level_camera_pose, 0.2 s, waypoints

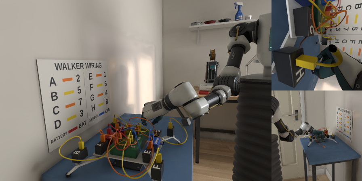R 51 264 684, -11 72 68, -99 0 -17, 9, tips 15 30 124, 16 63 125, 6 44 74, -10 40 66, -21 39 60. Base. Camera 324, -1 16 99, 100 4 0
R513566421489572568401500483009t500500500i500500500m500500500r500500500l500500500 B500500500

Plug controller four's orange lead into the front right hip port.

R512573423489572568401500484009t500501500
